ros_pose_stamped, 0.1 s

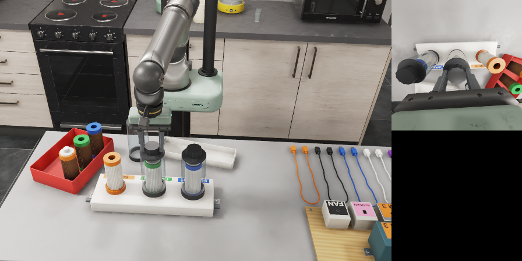R 651 6 212, 0 0 -100, 7 -100 0, 42. Base. Camera 1514 161 911, -81 -3 -59, -5 100 2
pose: {position: {x: 0.6509, y: 0.0064, z: 0.2117}, orientation: {x: -0.999, y: -0.034, z: -0.001, w: 0.001}}
gripper: {position: 0.0417}
base: {forward: 0.0000, left: 0.0000, turn_left: 0.000}

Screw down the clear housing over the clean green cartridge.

pose: {position: {x: 0.6515, y: 0.0059, z: 0.2119}, orientation: {x: -1.000, y: -0.022, z: -0.001, w: 0.001}}
gripper: {position: 0.0318}
